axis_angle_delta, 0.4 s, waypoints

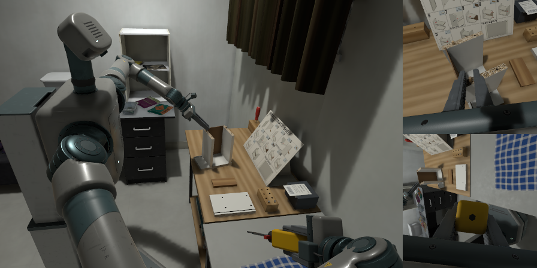R 568 -407 394, 0 72 -69, -15 -69 -71, 42. L 532 475 235, 71 -6 -70, -9 -100 0, 16. Base. Camera 272 -763 909, 16 85 -50, 99 -16 4

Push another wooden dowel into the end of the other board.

right position: 0.0 0.0 0.1; gripper: 3.2
left position: 0.1 0.1 1.0; rotation: 0.10 0.99 0.04 10.6
base: 0.0 0.0 0.0
